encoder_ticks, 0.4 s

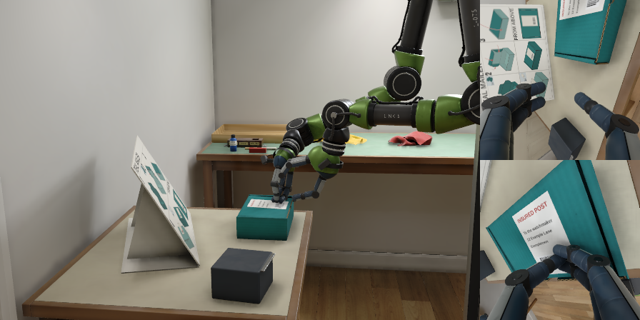R joints -3 3 67 72 -61 79, 503 -56 76, 15 39 -91, -32 -85 -42, 0, tips 0 0 142, 12 -1 144, -12 2 144. L joints -19 -19 107 -3 -79 19, 449 137 164, 77 -1 -64, -64 0 -77, 40, tips 0 29 146, 12 -28 146, -12 -28 146. Torso joints 833. Base. Camera 322 1608 583, 17 -96 -23, -99 -17 -2
2018,2082,2806,2868,1354,2950,0,0,0,142,12,-1,144,-12,2,144,1833,1833,3270,2012,1153,2262,40,0,29,146,12,-28,146,-12,-28,146,833,0,0,2048

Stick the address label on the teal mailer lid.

2032,2049,2884,2840,1324,2999,0,0,18,130,12,-15,136,-12,-11,137,1833,1833,3270,2012,1153,2262,40,0,28,145,12,-27,146,-12,-27,146,833,0,0,2048
